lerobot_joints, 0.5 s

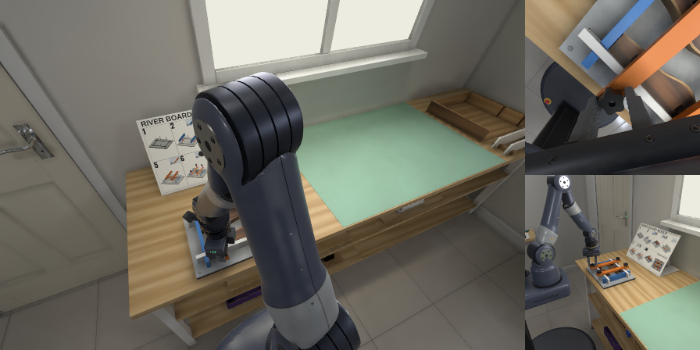R joints -15 31 115 -1 34 135, 374 82 858, 0 -1 -100, 87 -49 0, 34. Torso joints 496. Base. Camera 14 119 1524, 64 -30 -71, -42 -91 0
{"j1.pos": -14.9, "j2.pos": 31.3, "j3.pos": 115.1, "j4.pos": -0.6, "j5.pos": 33.8, "j6.pos": 134.8, "grip.pos": 31, "t1.pos": 496.0, "forward.pos": 0.0, "left.pos": 0.0, "turn_left.pos": 0.0}

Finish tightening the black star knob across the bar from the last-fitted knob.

{"j1.pos": -14.7, "j2.pos": 28.2, "j3.pos": 114.7, "j4.pos": -0.3, "j5.pos": 37.1, "j6.pos": 134.2, "grip.pos": 38, "t1.pos": 496.1, "forward.pos": 0.1, "left.pos": 0.1, "turn_left.pos": 0.0}
